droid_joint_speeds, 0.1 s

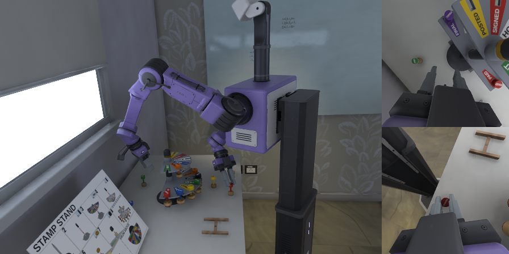R joints 60 20 75 114 -76 -69 -41, 166 71 60, -51 30 -81, 50 86 0, 20. L joints 131 24 3 97 15 -52 -109, 485 269 153, -11 -35 -93, -95 31 0, 42. Torso joints 833. Base. Camera -434 1085 730, 59 -74 -31, -79 -60 -7

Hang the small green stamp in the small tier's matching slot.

[0.12, 0.03, 0.03, 0.16, 0.07, -0.04, 0.13, 1.00, -0.60, 0.44, 0.42, -0.35, 0.58, 0.82, 0.23, 0.55, 0.001, 0.000, 0.000, 0.00]
